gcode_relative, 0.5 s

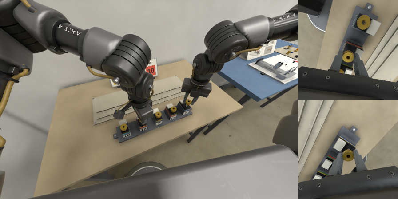R 402 -266 966, 0 0 -100, -50 -87 0, 29. L 344 -18 966, 0 0 -100, 93 37 0, 29. Base. Head -10 50. Camera 126 -14 1362, 63 -11 -77, -17 -99 0

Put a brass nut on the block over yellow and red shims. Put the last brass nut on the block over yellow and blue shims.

T1 G91 G1 X0.3 Y-0.4 Z-8.3 A0.0 B0.0 C0.0 S0.2
T2 G91 G1 X1.6 Y1.7 Z-4.7 A0.0 B0.0 C0.0 S0.0
